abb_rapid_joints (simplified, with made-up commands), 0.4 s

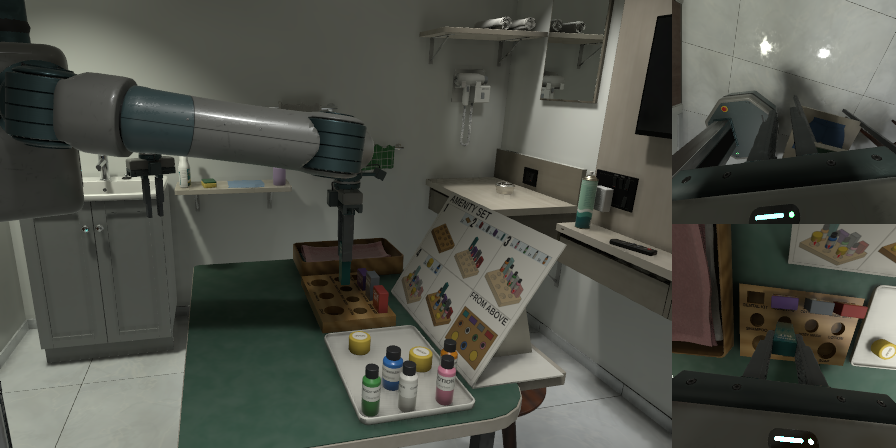R joints 82 34 -92 87 84 -83 78, 668 -198 120, 0 0 -100, -41 -91 0, 33. L joints 64 78 -79 138 -104 85 -27, 380 376 132, 0 0 -100, 100 4 0, 22. Torso joints 784. Base. Camera -16 -1094 525, 57 77 -28, 81 -59 2
T_ROB_R: MoveAbsJ [82.1,33.5,-92.4,86.7,83.8,-82.9,77.7], v10, fine, tool0;
T_ROB_R: g_MoveTo 32.7;
T_ROB_L: MoveAbsJ [64.2,77.6,-78.7,137.9,-103.9,84.7,-27.3], v10, fine, tool0;
T_ROB_L: g_MoveTo 21.6;
Set_torso [783.9];
Set_base [0.0,0.0,0.0];

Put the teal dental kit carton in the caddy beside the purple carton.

T_ROB_R: MoveAbsJ [82.0,24.1,-91.2,71.7,84.2,-83.2,70.2], v200, fine, tool0;
T_ROB_R: g_MoveTo 29.1;
Set_base [0.0,-0.1,0.0];
